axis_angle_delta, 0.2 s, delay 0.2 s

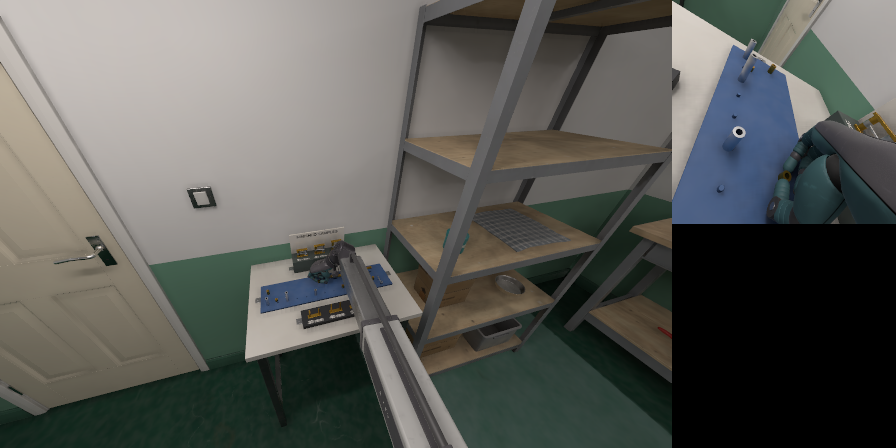R 761 323 4, 1 0 -100, 16 99 0, 0, tips 17 36 104, 19 60 104, 7 36 87, -9 31 78, -19 32 70. Base. Camera 43 180 783, 84 8 -53, 9 -100 0

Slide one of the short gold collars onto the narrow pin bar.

position: 0.0 0.0 -0.2; rotation: -0.97 0.22 0.07 0.1; thumb: 0.1 0.2 -0.2; index: 0.1 -0.3 -0.1; middle: 0.0 -0.2 -0.4; ring: 0.1 -0.1 -0.4; little: 0.2 -0.1 -0.4
